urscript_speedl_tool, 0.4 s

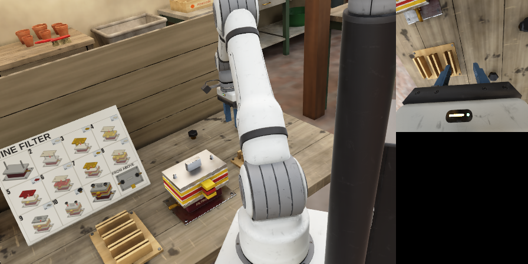R 40 633 1099, 0 99 -10, -46 9 88, 54. Base. Camera 771, -7 52 85, 99 14 0

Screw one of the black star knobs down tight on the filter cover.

speedl(in_tool([-0.158, 0.163, 0.079, -0.08, -0.04, -0.05]), a=5)
rq_move(131)
set_base([0.000, 0.000, 0.000])
